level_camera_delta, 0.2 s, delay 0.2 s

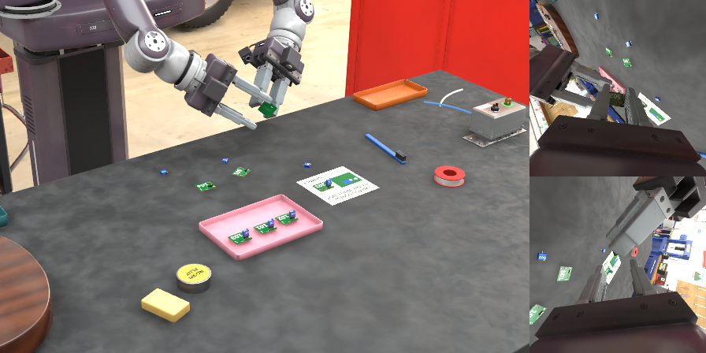R -4 611 1379, 84 53 10, 50 -83 25, 44. L 10 623 1427, -25 56 -79, 69 68 26, 29. Camera 1585, 1 48 88, 100 -2 0

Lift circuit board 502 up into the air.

R500501499500500500500 L481494474491515479471
